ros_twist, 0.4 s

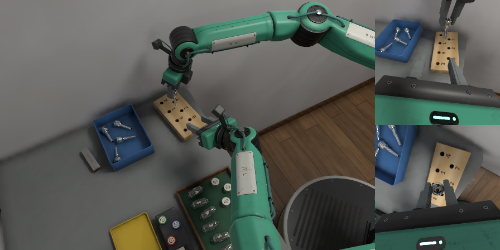R 801 25 138, 21 14 -97, -2 -99 -15, 25. L 670 110 147, 82 -31 -47, -44 -88 -19, 46. Camera 427 544 921, 29 -45 -84, -89 -45 -7

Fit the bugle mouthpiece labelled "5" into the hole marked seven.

right_twist: {linear: {x: 0.055, y: -0.060, z: -0.072}, angular: {x: -0.31, y: -0.24, z: 0.00}}
right_gripper: {position: 0.000}
left_twist: {linear: {x: 0.000, y: 0.002, z: 0.001}, angular: {x: 0.00, y: 0.00, z: 0.00}}
left_gripper: {position: 0.046}
